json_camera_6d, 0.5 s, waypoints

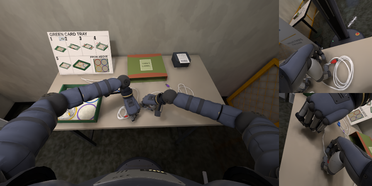R 50 101 747, -1 58 81, -88 -39 28, 3, tips 17 34 106, 18 60 108, 6 44 75, -10 40 66, -21 39 59. L -53 137 700, 0 58 81, -43 -73 53, 9, tips 17 -28 106, 18 -61 107, 6 -43 73, -10 -40 65, -21 -39 59. Base. Head 0 54. Camera 1461, 0 -58 -81
{"right": {"position": [0.050, 0.101, 0.747], "rotation": [-0.480, 0.711, -0.513, -0.877, -0.394, 0.275], "gripper": 0.003, "thumb": [0.017, 0.034, 0.106], "index": [0.018, 0.060, 0.108], "middle": [0.006, 0.044, 0.075], "ring": [-0.010, 0.040, 0.066], "little": [-0.021, 0.039, 0.059]}, "left": {"position": [-0.053, 0.137, 0.700], "rotation": [-0.904, 0.346, -0.251, -0.428, -0.734, 0.527], "gripper": 0.009, "thumb": [0.017, -0.028, 0.106], "index": [0.018, -0.061, 0.107], "middle": [0.006, -0.043, 0.073], "ring": [-0.010, -0.040, 0.065], "little": [-0.021, -0.039, 0.059]}, "base": [0.000, 0.000, 0.000], "head": [0.000, 0.948]}

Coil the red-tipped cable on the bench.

{"right": {"position": [0.051, 0.103, 0.749], "rotation": [-0.481, 0.712, -0.512, -0.877, -0.390, 0.281], "gripper": 0.004, "thumb": [0.017, 0.034, 0.106], "index": [0.017, 0.063, 0.110], "middle": [0.006, 0.044, 0.074], "ring": [-0.010, 0.040, 0.066], "little": [-0.021, 0.039, 0.059]}, "left": {"position": [-0.054, 0.142, 0.707], "rotation": [-0.903, 0.350, -0.250, -0.430, -0.732, 0.528], "gripper": 0.008, "thumb": [0.017, -0.031, 0.107], "index": [0.018, -0.063, 0.108], "middle": [0.006, -0.044, 0.074], "ring": [-0.010, -0.040, 0.066], "little": [-0.021, -0.039, 0.060]}, "base": [0.000, 0.000, 0.000], "head": [0.001, 0.948]}
